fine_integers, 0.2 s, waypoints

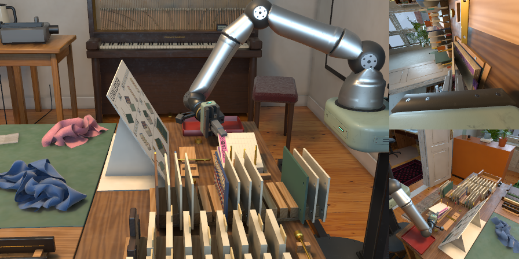R 528 148 67, -35 91 -24, 0 -25 -97, 4. Base. Camera 689 1434 575, -5 -93 -35, -100 6 1
52804,14825,6740,-18039,-2474,3225,425,0,0,0

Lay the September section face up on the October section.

52811,14806,6763,-18009,-2468,3229,5465,-4,49,0
